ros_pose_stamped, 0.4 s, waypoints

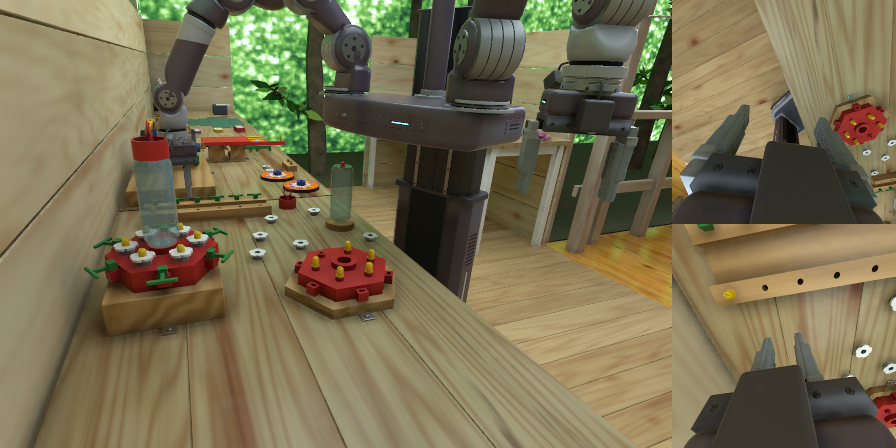R 446 -358 103, -1 1 -100, -93 37 1, 30. L 236 423 267, 1 0 -100, 57 -82 0, 94. Base. Camera 819 589 405, -64 -67 -37, -73 68 4
right_pose: {position: {x: 0.4459, y: -0.3578, z: 0.1031}, orientation: {x: 0.559, y: -0.829, z: -0.007, w: 0.001}}
right_gripper: {position: 0.0304}
left_pose: {position: {x: 0.2364, y: 0.4232, z: 0.2668}, orientation: {x: -0.954, y: -0.300, z: -0.005, w: 0.001}}
left_gripper: {position: 0.0940}
base: {forward: 0.0000, left: 0.0000, turn_left: 0.000}

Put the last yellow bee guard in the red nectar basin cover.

right_pose: {position: {x: 0.4806, y: -0.4440, z: 0.0861}, orientation: {x: 0.550, y: -0.835, z: -0.002, w: 0.000}}
left_pose: {position: {x: 0.2365, y: 0.4229, z: 0.2669}, orientation: {x: -0.954, y: -0.300, z: -0.005, w: 0.001}}
base: {forward: -0.0002, left: 0.0001, turn_left: 0.000}
